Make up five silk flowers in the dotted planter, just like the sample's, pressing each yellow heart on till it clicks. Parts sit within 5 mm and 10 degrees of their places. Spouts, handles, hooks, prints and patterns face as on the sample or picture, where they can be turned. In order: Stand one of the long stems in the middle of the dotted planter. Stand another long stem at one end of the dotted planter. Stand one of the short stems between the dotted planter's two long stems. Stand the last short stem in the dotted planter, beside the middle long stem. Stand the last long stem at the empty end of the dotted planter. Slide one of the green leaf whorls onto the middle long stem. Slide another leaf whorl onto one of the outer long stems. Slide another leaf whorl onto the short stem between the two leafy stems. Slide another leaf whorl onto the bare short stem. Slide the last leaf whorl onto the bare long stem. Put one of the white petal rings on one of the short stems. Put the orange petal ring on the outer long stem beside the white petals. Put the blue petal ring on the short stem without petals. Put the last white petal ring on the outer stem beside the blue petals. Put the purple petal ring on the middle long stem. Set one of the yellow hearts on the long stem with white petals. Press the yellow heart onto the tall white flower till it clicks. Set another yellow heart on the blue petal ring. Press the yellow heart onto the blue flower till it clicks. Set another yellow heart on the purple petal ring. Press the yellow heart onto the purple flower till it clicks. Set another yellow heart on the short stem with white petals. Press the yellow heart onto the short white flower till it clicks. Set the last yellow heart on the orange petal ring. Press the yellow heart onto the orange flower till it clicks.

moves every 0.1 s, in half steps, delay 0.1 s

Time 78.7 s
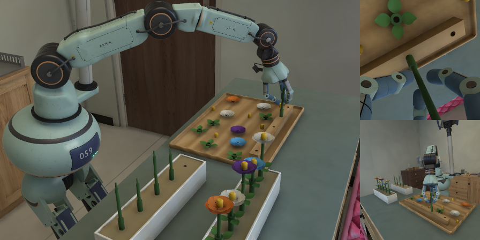C527 R587648569534594504594466510019t500483646i515509647m485509646e482569555

Rt500505500i495497500m504497500
Rt500501499i499499499m501500499
Rt500504498i495497497m505497497
R500496500t500504498i495497497
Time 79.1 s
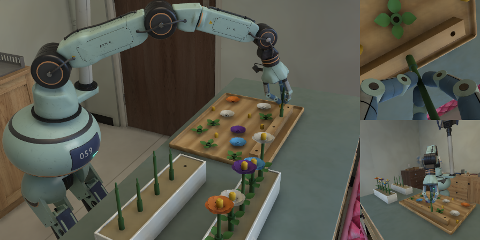C527 R587648569534594504594466510008t500488647i510506647m489506647e482569555

R500472500
R500444500m504498499
R500418500
R496404494
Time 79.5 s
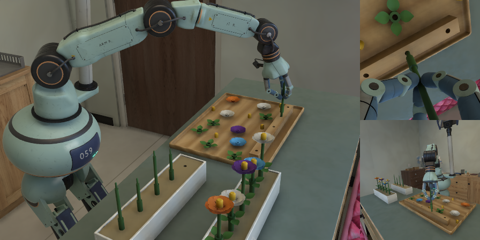C527 R587642569534594504594466510005t500490646i509505646m490506646e481567555

R470424470
R443450445
R427472429500500502500
R423484423500500504500
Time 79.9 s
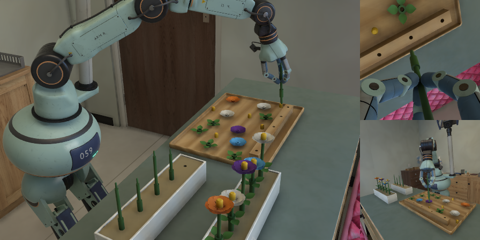C527 R581626563534594504593466510005t500490646i509505646m490505646e474553551

R423492423500500506500
R421496425
R421496425498500504500
R421496423498500506500
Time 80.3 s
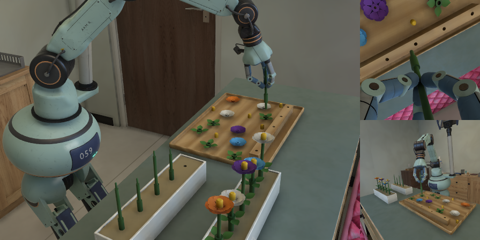C527 R564623546532595505594468511005t500490646i509505646m490505646e461536542

R423498423
R425500425500500506500
R423500423
R421502423498500506500
